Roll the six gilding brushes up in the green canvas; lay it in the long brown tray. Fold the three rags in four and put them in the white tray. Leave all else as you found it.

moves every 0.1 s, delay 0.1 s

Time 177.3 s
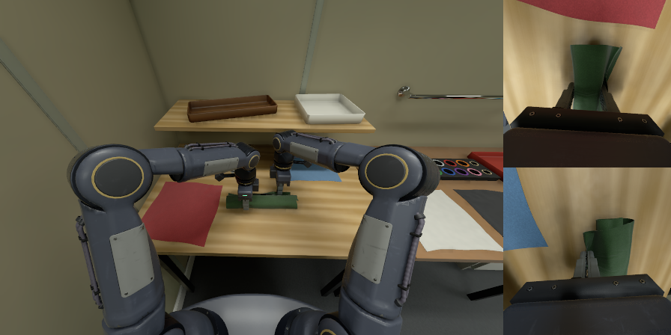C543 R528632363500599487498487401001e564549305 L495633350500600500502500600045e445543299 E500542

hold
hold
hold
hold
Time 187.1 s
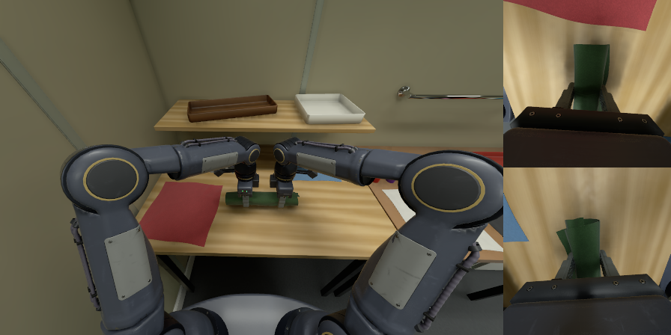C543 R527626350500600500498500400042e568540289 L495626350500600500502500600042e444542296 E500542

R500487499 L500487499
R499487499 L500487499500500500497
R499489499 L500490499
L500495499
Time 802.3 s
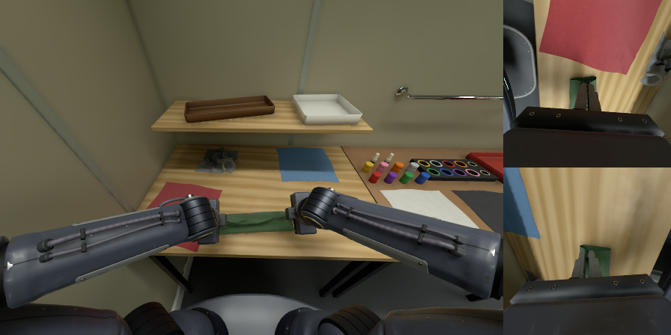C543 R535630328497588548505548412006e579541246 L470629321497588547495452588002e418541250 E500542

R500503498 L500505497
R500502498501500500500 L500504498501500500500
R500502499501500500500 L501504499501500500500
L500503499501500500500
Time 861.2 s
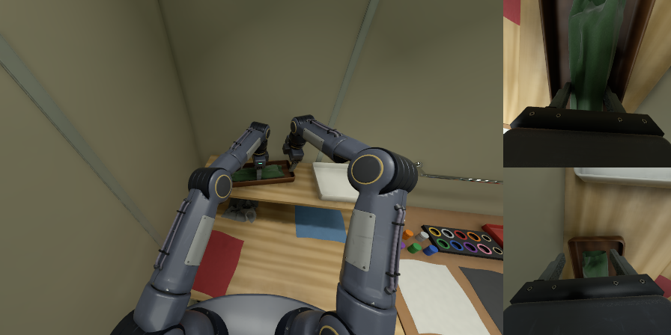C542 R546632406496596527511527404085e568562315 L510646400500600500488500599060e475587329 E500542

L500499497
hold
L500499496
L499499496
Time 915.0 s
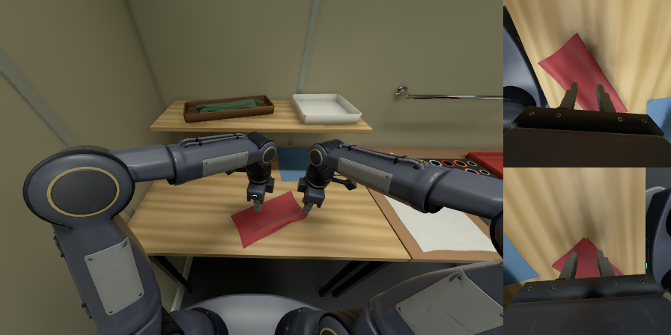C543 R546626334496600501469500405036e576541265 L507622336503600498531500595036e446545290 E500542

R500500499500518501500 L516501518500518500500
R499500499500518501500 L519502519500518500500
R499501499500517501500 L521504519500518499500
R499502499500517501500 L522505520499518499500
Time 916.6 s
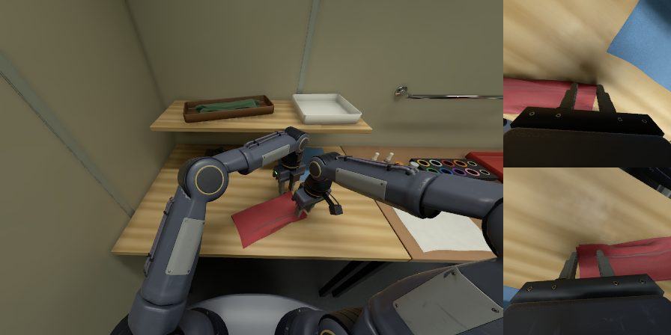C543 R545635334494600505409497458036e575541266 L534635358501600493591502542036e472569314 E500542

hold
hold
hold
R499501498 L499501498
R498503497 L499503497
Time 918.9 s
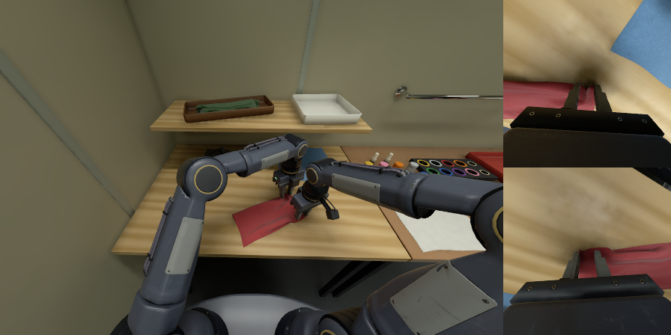C543 R545639334495600506409498458027e574541268 L534639357502600493590501543027e471569315 E500542

hold
R499502498499500501497 L499501499500500500497
hold
R498502498500500500497 L499501499500500501497
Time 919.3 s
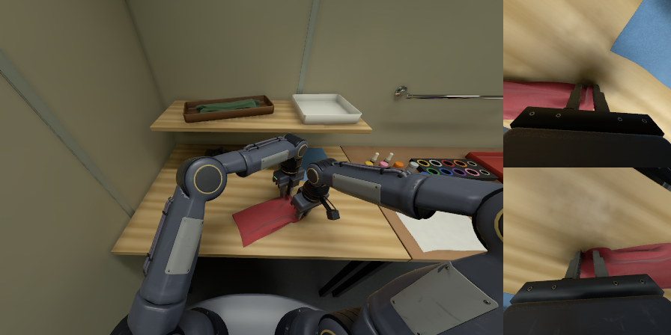C543 R545639334495600505409497458022e574541268 L534639357502600493590501543021e471569315 E500542

hold
R499502499500500500497 L499501499500500500497
R499502499
R499502498499501500497 L499501499500500500497
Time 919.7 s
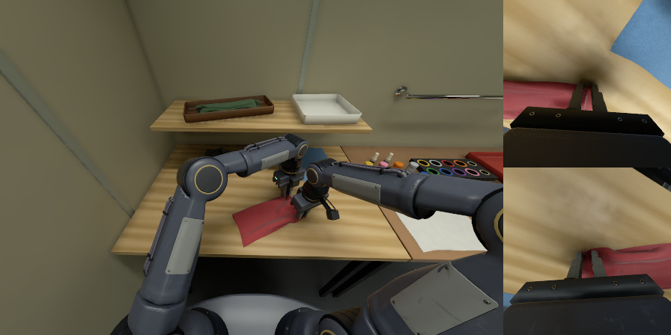C543 R545639334495600506409498458016e574541268 L534639357502600493590501543016e471569315 E500542

hold
R499502498500500501497 L499501498500500500497
hold
R499502499500500500497 L499501499499500500497
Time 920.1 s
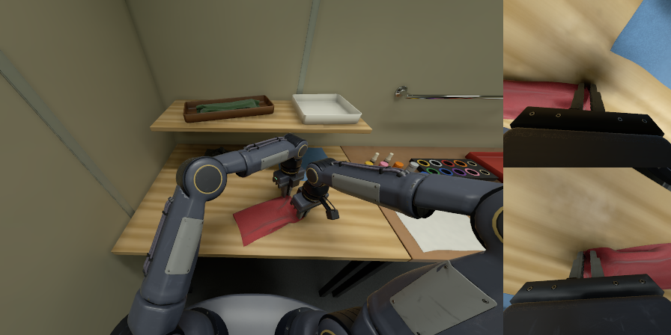C543 R545639333495600506409497458011e574541268 L534639357502600494590501543010e471569315 E500542

hold
R499502499499500500497
hold
R499502498500500500500
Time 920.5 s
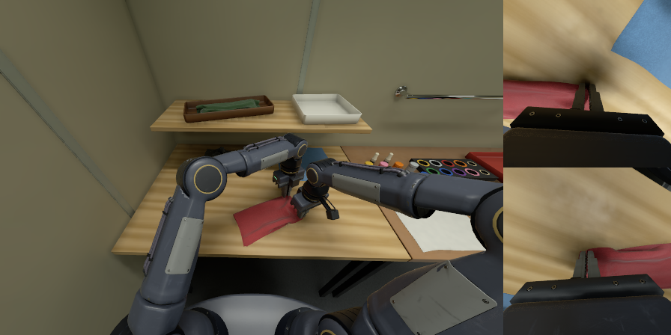C543 R545639334495600505409497458002e574541268 L534639357502600493590501543008e471570315 E500542

hold
hold
hold
R499499499500500500497 L499498499501501500497
R499496499 L499495499
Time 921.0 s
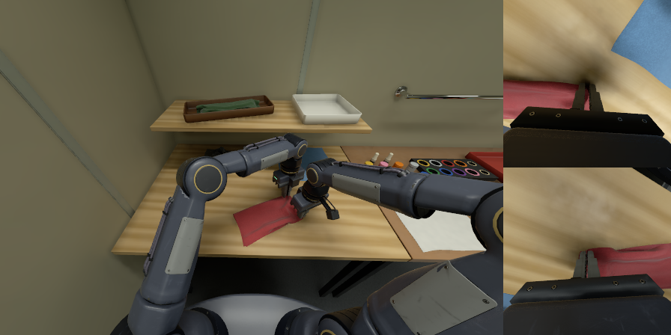C543 R545639333495600505409498458002e574541268 L534639357502600493590502543007e471569315 E500542

R498490498 L498490498500500500500
R497486498500500500506 L497486498
R497486498 L496486498
R496488498 L497488498
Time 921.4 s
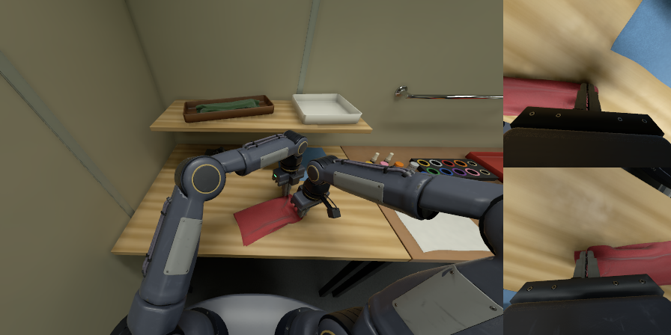C543 R544635333495600505409497458002e574540265 L534635357502600493591502542002e470568314 E500542

R497491498 L497491498
R497494498 L497494498500500500497
hold
hold
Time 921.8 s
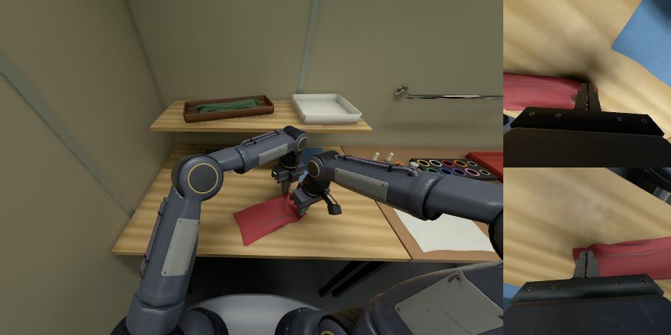C543 R543632332495600505409497458002e575540264 L533632356502600493591502542002e469566313 E500542

L500499499500500500506
hold
hold
hold
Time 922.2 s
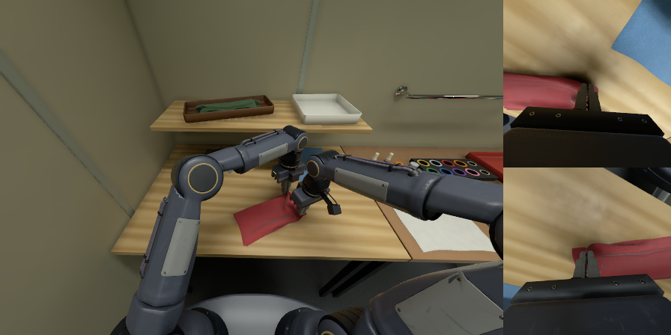C543 R543632332495600505409497458002e575540264 L533631356502600493591502542002e470567313 E500542

hold
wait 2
R498503498 L497503499
R496507498 L495506498
R495510497 L495509497
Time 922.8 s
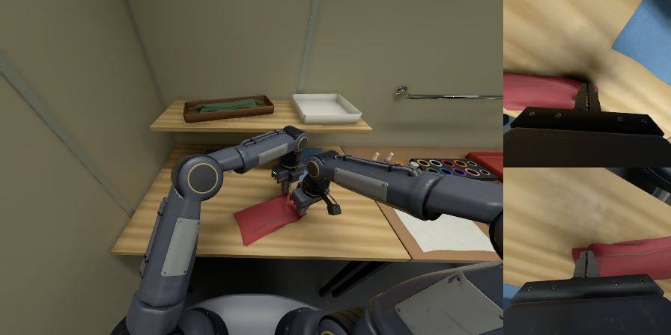C543 R543633332495600505409497458002e574540265 L532633356502600493591502542002e469566313 E500542

R495511497 L495511497
R496509498 L496509498
R497507498 L497506499
R498505498 L499504499
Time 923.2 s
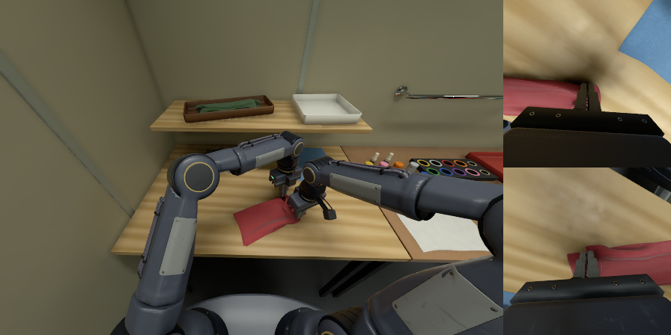C543 R541637332495600505409497458002e574540267 L531637355502600493591502542002e467566314 E500542

hold
R500503499
L499500499
hold
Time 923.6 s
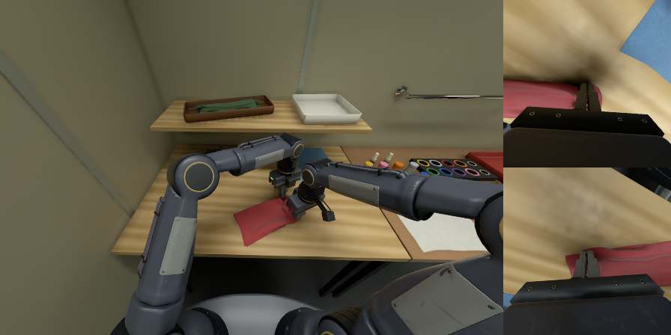C543 R541638332495600505409497458002e574541267 L531638355502600493591502542002e467567314 E500542

hold
hold
R502499501500500500536
R505499502
R507499503
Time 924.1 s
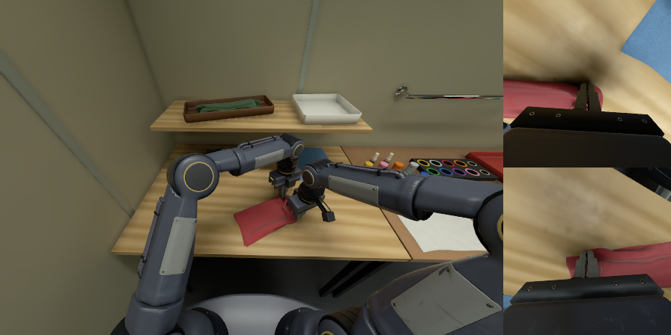C543 R541638332495600505409497458002e574541267 L531638355502600493591502542002e467566314 E500542

R508498503
R506499502
R504499501
hold
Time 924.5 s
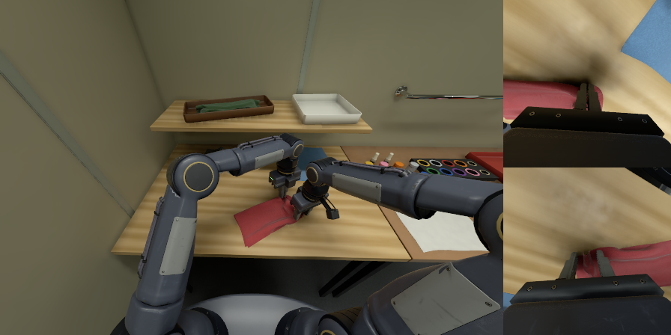C543 R544638333495600505409497458038e574541267 L531638355502600493591502542002e467566314 E500542

hold
hold
R498499501
R497499502499500499500 L499499500499500499500
R495499503497500498500 L499499500497500499500
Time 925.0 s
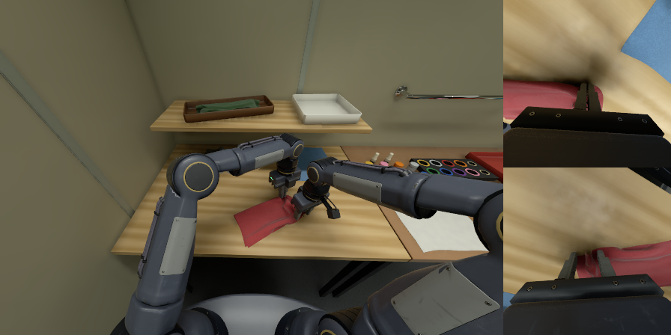C543 R545638334495600505409497458038e574541268 L531638355502600493591502542002e467567314 E500542

R495499503496500497500 L499500500496500498500
R497500501497500498500 L499500499496500498500
R498501500498500499500 L499499499497500498500
R499502499 L500499499497500499500
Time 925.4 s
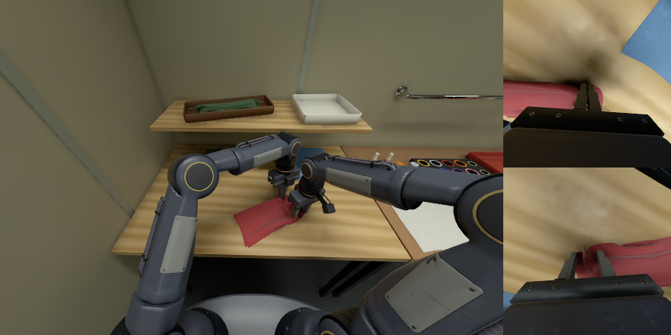C543 R543638335498600500409498458038e573542272 L530638355504599487591502542002e466568315 E500542

R500503499 L500499500497500499500
R500503499
hold
R499502499 L499500499
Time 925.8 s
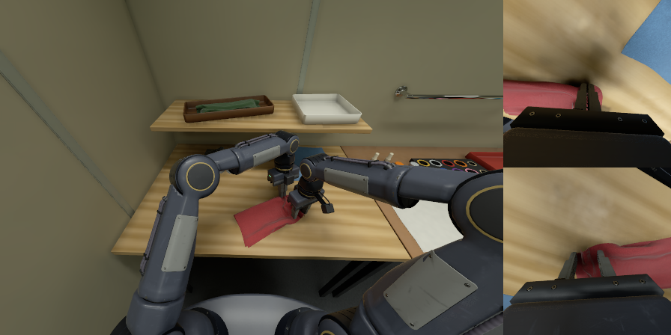C543 R543639335498600499409498458038e572542273 L531637356505599484591502542002e467570316 E500542

hold
hold
hold
R497502498500500500497
R495502497
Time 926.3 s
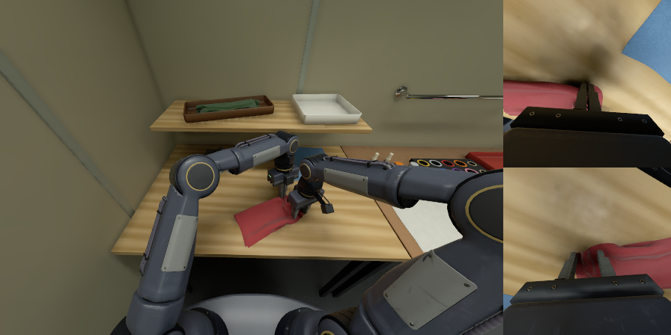C543 R543639335499600500409499458038e572542273 L530638356505599484591502542002e467570317 E500542

R495502497
R497502498499500500497 L499499499500500499500
hold
R499502498500500500497
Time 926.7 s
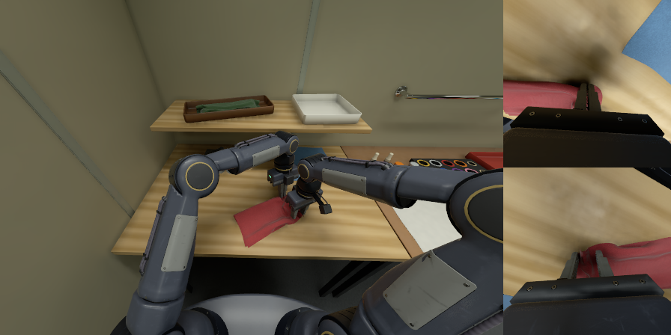C543 R542639335499600499409499458033e572542273 L530638356506598484591501542002e466570317 E500542

hold
R499502498500500500497
hold
R500502499500499500497
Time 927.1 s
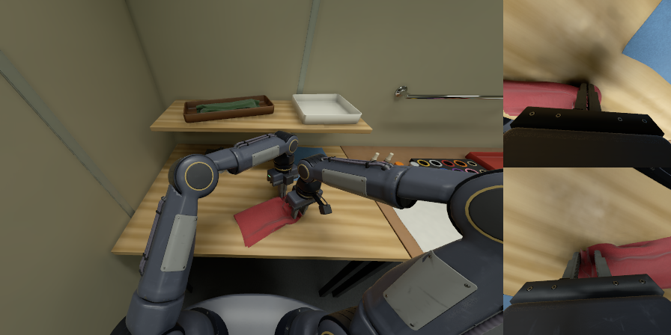C543 R542639334499600500409499458027e572542273 L530638356506598484591501542002e466570317 E500542

hold
hold
R497502498500500500497
R495502496
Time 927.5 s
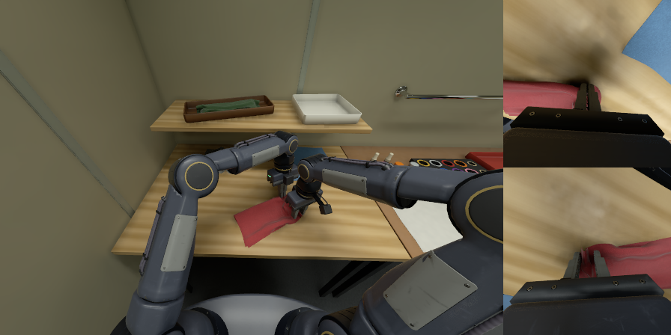C543 R542639334498600500409498458022e572542273 L530638356506598484591501542002e466570317 E500542

R495502496499500500497
hold
R499502499500500500497
hold
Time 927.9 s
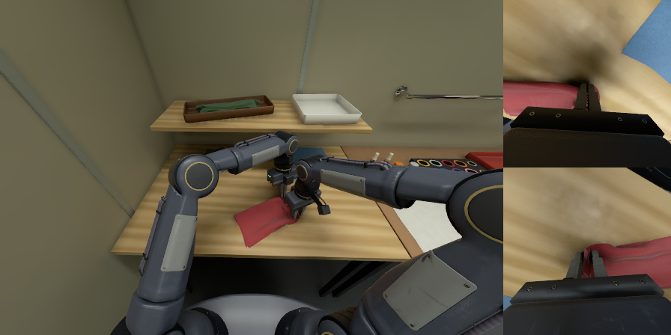C543 R540639334498600499409498458016e572542273 L530638356506598484591501542002e466570317 E500542

R500502499500500500497
hold
R499502498500500500497
R497502498
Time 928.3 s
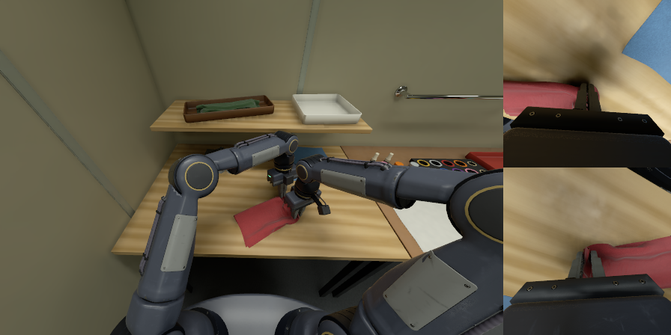C543 R540639334498600499409498458011e572542273 L530638356506598484591501542002e466570317 E500542

R497502497500500500497
R497502497
R498502498500500500497
hold
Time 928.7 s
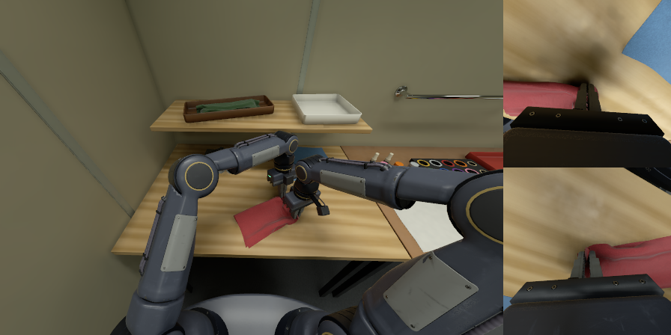C543 R539639333498600500409498458003e572541273 L530638356506598484591501542002e466570317 E500542

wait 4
R499499498500500500497 L499497499
R499496498 L498495499501500501500
R498490498501500501500 L497491498502500501500
R498486497503500501506 L496489497502500501500
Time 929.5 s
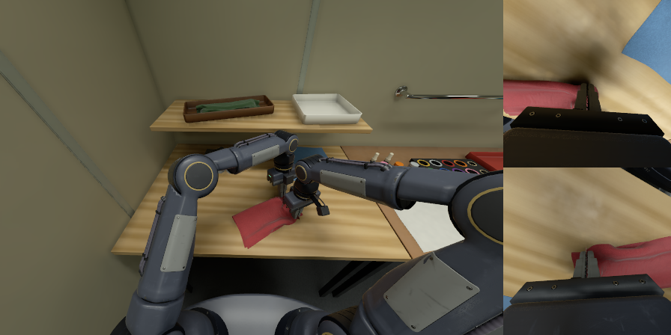C543 R539638333498600500409498458002e572541271 L530636356505599485591502542002e466568315 E500542

R497486497503500501500 L496490497502500501500
R497488497502500501500 L496491498502500501500
R497491498 L497493498502500501500
R497494498501500500500 L498495498
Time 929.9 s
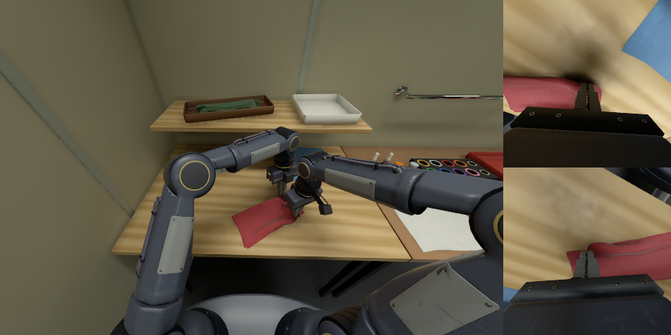C543 R539633332496600503409498458002e573540268 L529633355504599487591502542002e465566314 E500542

hold
hold
hold
hold
hold
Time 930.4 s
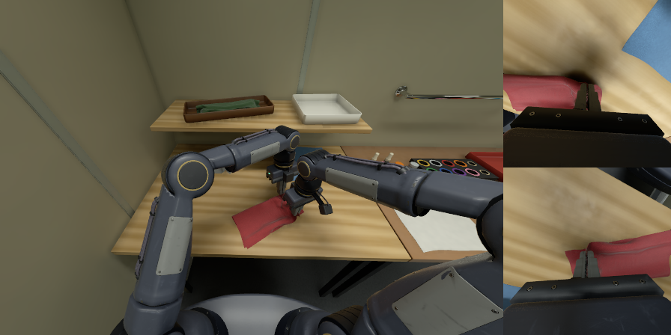C543 R538632332496600504409498458002e573540267 L528632355504599488591502542002e465565313 E500542

R498495499 L498496499
R496490498501500500500 L495491498501500500500
R492485495 L491485495502500500500
R488482493502500500500 L487482493503500500500
R484480491 L483481491
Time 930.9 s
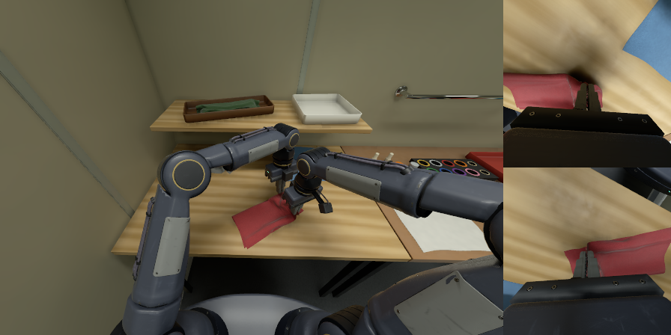C543 R536627331496600505409499458002e573540264 L526627353504599490591501542002e461561310 E500542

R480481490501500499500 L479482490502500500500
R476483488 L475484488
R472486486 L471485486
R469492485 L469491485
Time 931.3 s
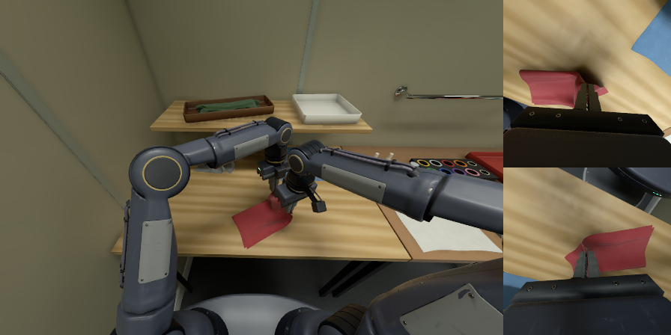C543 R527620327497600506409500458002e573539262 L517620349504600493591500542002e451554304 E500542

R468498485 L468497485
R469502485 L469501485
R471504485 L471504485
R473509486 L473509486
